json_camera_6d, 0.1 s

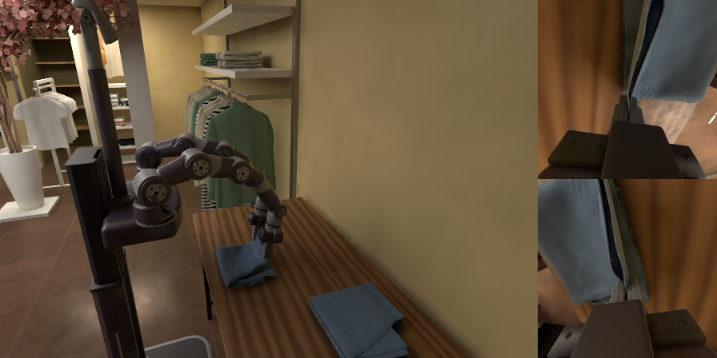R -11 335 1388, -21 94 28, 92 10 37, 8. L -65 281 1531, -22 93 28, -92 -10 -37, 7. Base. Camera 877, -1 -93 -36
{"right": {"position": [-0.011, 0.335, 1.388], "rotation": [-0.315, -0.339, 0.887, 0.925, 0.102, 0.367], "gripper": 0.008}, "left": {"position": [-0.065, 0.281, 1.531], "rotation": [0.317, 0.340, -0.885, -0.924, -0.101, -0.370], "gripper": 0.007}, "base": [0.000, 0.000, 0.000]}

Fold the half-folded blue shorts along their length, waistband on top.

{"right": {"position": [-0.006, 0.338, 1.390], "rotation": [-0.310, -0.336, 0.889, 0.927, 0.101, 0.362], "gripper": 0.007}, "left": {"position": [-0.060, 0.286, 1.534], "rotation": [0.317, 0.342, -0.885, -0.924, -0.101, -0.370], "gripper": 0.006}, "base": [0.000, 0.000, 0.000]}
